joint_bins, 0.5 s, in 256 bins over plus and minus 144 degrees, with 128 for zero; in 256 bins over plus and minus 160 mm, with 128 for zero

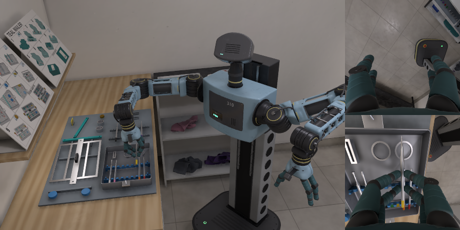R joints 89 48 -80 95 97 -100 -95, 481 -209 71, -10 7 -99, -79 60 12, 3, tips 19 -10 130, 19 9 131, -19 10 131, -19 -10 130. L joints 50 134 -47 132 118 -81 96, 252 441 111, 0 0 -100, 0 -100 0, 112, tips 19 66 131, 19 -66 131, -19 -66 131, -19 66 131. Torso joints 601. Base. Camera 1131 837 980, -55 -66 -51, -74 67 -6

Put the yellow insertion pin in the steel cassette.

128 119 127 117 127 129 125 1 128 128 128 128 128 128 128 128 128 128 128 128 128 128 128 128 128 128 128 255 128 128 128 128 128 128 128 128 128 128 128 128 128 128 128 128
